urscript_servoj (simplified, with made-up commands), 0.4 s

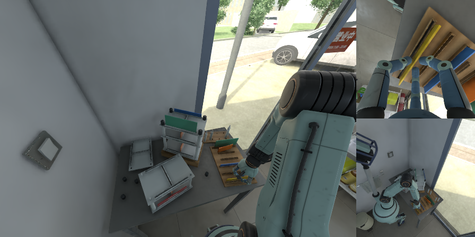R joints 46 29 132 22 15 -55, 228 -258 45, 0 0 -100, 98 -20 0, 19, tips 0 -18 147, 15 9 146, -15 9 147. Torso joints 286. Base. Camera 52 183 747, 72 -24 -65, -31 -95 0
servoj([0.7993, 0.5035, 2.3106, 0.3811, 0.2557, -0.9627])
rq_move(221)
set_thumb([0.000, -0.018, 0.147])
set_index([0.015, 0.009, 0.146])
set_middle([-0.015, 0.009, 0.147])
set_torso([0.286])
set_base([0.000, 0.000, 0.0000])

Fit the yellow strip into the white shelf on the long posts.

servoj([0.7976, 0.5236, 2.3085, 0.4126, 0.2369, -0.9928])
rq_move(219)
set_thumb([0.000, -0.018, 0.146])
set_index([0.015, 0.009, 0.147])
set_middle([-0.016, 0.009, 0.147])
